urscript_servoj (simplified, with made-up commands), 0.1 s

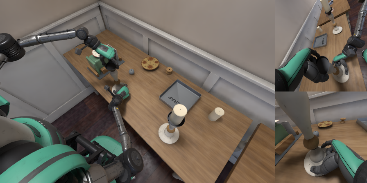R joints 27 19 -60 84 -16 -39 118, 517 51 27, 31 66 -69, 92 -40 2, 53, tips 25 3 125, 20 96 125, 6 45 63, -10 43 56, -22 42 51. L joints 93 40 -94 86 111 -55 -36, 523 62 257, 0 0 -100, -26 97 0, 40, tips 16 -9 124, 15 -84 125, 7 -45 63, -10 -42 56, -22 -41 51. Torso joints 329. Base. Camera 174 -375 794, 42 33 -84, 51 -86 -8
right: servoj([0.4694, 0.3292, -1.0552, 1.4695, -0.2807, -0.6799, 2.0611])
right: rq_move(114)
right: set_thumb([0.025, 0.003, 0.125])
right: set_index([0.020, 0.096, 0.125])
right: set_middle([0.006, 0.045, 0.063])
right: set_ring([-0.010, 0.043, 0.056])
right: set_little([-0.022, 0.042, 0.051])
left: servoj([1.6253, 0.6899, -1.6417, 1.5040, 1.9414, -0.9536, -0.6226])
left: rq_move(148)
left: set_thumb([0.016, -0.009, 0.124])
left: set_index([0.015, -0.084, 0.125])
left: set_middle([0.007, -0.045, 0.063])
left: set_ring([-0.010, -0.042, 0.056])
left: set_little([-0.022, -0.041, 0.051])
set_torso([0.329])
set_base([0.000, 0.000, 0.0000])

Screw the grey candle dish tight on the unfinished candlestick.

right: servoj([0.4764, 0.3184, -1.0663, 1.4312, -0.2563, -0.6760, 2.0506])
right: rq_move(154)
right: set_thumb([0.016, 0.011, 0.125])
right: set_index([0.016, 0.083, 0.126])
right: set_middle([0.006, 0.044, 0.065])
right: set_ring([-0.010, 0.043, 0.057])
right: set_little([-0.021, 0.042, 0.052])
left: servoj([1.5623, 0.5127, -1.5452, 1.1726, 2.1393, -1.2989, -1.2198])
left: rq_move(188)
left: set_thumb([0.014, -0.023, 0.123])
left: set_index([0.015, -0.071, 0.124])
left: set_middle([0.007, -0.044, 0.063])
left: set_ring([-0.011, -0.043, 0.056])
left: set_little([-0.022, -0.042, 0.051])
set_torso([0.328])
set_base([0.000, 0.000, 0.0002])
